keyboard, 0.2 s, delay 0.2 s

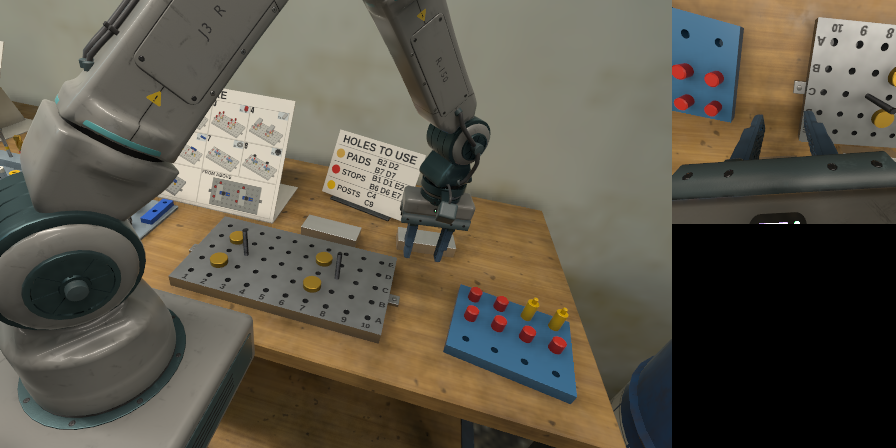R 197 418 518, 0 100 1, -100 0 9, 45. Base. Camera 552, 5 58 81, 100 -9 0

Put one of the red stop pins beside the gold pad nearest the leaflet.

> d37 f14 s17 e1
